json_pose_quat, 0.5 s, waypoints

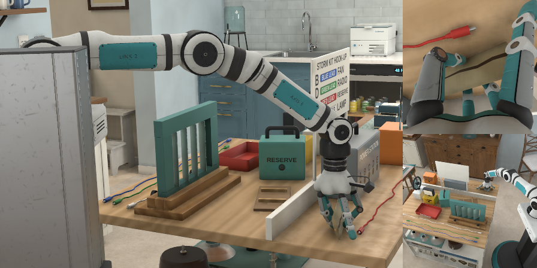R 294 -662 14, 0 0 -100, 4 100 0, 11, tips 0 -26 142, 107 -35 135, 6 -2 145, -4 -7 145, -110 -36 132. Base. Camera -1334 -474 620, 97 9 -21, 8 -100 -4
{"arm": {"position": [0.294, -0.662, 0.014], "rotation": [0.002, -0.019, -1.000, 0.002], "gripper": 0.011, "thumb": [0.000, -0.026, 0.142], "index": [0.107, -0.035, 0.135], "middle": [0.006, -0.002, 0.145], "ring": [-0.004, -0.007, 0.145], "little": [-0.110, -0.036, 0.132]}, "base": [0.000, 0.000, 0.000]}

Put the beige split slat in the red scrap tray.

{"arm": {"position": [0.295, -0.663, 0.014], "rotation": [0.002, -0.019, -1.000, 0.004], "gripper": 0.025, "thumb": [0.000, -0.011, 0.134], "index": [0.100, -0.033, 0.140], "middle": [-0.014, -0.019, 0.132], "ring": [0.016, -0.022, 0.129], "little": [-0.100, -0.033, 0.140]}}
